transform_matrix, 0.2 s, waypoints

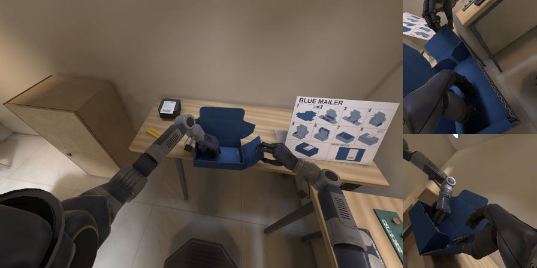R 514 -177 113, 42 67 -61, 30 53 79, 35, tips 15 21 125, 23 71 125, 7 71 126, -10 40 66, -22 39 60. L 535 40 17, 1 0 -100, -6 100 0, 19, tips 15 -30 123, 24 -64 125, 6 -64 125, -10 -40 64, -21 -40 57. Base. Camera 108 12 665, 65 11 -75, 16 -99 0
right matrix: -0.858 0.297 0.418 0.514 0.513 0.533 0.673 -0.177 -0.023 0.792 -0.610 0.113; gripper: 0.035; thumb: 0.015 0.021 0.125; index: 0.023 0.071 0.125; middle: 0.007 0.071 0.126; ring: -0.010 0.040 0.066; little: -0.022 0.039 0.060
left matrix: -0.998 -0.062 0.005 0.535 -0.062 0.998 0.003 0.040 -0.006 0.002 -1.000 0.017; gripper: 0.019; thumb: 0.015 -0.030 0.123; index: 0.024 -0.064 0.125; middle: 0.006 -0.064 0.125; ring: -0.010 -0.040 0.064; little: -0.021 -0.040 0.057
base: 0.000 0.000 0.000

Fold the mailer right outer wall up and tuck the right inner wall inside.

right matrix: -0.857 0.310 0.411 0.512 0.515 0.528 0.675 -0.148 -0.008 0.790 -0.613 0.128; gripper: 0.031; thumb: 0.015 0.025 0.124; little: -0.021 0.039 0.060
left matrix: -0.998 -0.061 0.000 0.533 -0.061 0.998 0.003 0.041 0.000 0.003 -1.000 0.007; gripper: 0.001; thumb: 0.016 -0.038 0.122; index: 0.024 -0.061 0.124; middle: 0.006 -0.062 0.124; ring: -0.010 -0.041 0.061; little: -0.021 -0.040 0.056
